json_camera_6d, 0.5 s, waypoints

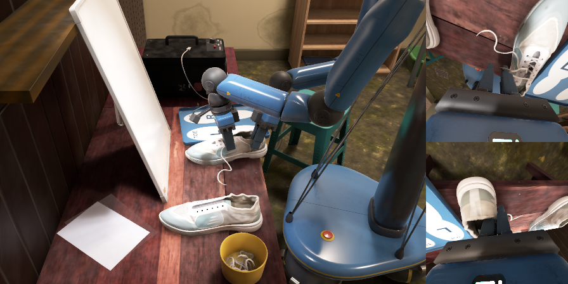R 141 8 1275, -34 89 29, 34 40 -85, 9. L 53 7 1197, 22 82 52, -19 -49 85, 19. Base. Camera 825, 1 -80 -60
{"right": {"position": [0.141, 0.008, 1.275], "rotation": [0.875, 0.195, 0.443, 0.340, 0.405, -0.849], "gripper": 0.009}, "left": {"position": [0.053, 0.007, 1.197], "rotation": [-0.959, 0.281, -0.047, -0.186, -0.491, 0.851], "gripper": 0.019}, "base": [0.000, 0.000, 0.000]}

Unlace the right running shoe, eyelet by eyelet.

{"right": {"position": [0.142, 0.011, 1.278], "rotation": [0.876, 0.192, 0.443, 0.339, 0.409, -0.847], "gripper": 0.000}, "left": {"position": [0.074, -0.032, 1.209], "rotation": [-0.978, 0.188, -0.091, -0.179, -0.534, 0.826], "gripper": 0.019}, "base": [0.000, 0.000, 0.000]}
